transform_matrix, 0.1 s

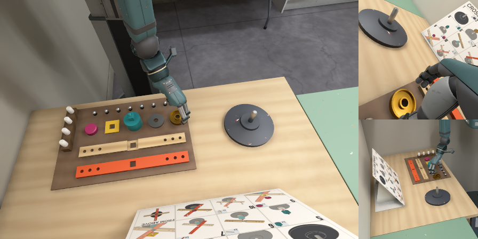R 412 326 58, 0 0 -100, 75 66 0, 70, tips 15 6 125, 21 90 126, 4 91 125. Base. Camera 774 392 605, -51 -9 -86, -9 99 -5
matrix: -0.656 0.754 0.002 0.412 0.754 0.656 0.000 0.326 -0.001 0.001 -1.000 0.058; gripper: 0.070; thumb: 0.015 0.006 0.125; index: 0.021 0.090 0.126; middle: 0.004 0.091 0.125
base: 0.000 0.000 0.000

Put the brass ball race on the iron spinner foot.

matrix: -0.655 0.756 0.003 0.412 0.756 0.655 -0.001 0.327 -0.003 0.001 -1.000 0.054; gripper: 0.074; thumb: 0.015 0.002 0.125; index: 0.021 0.091 0.126
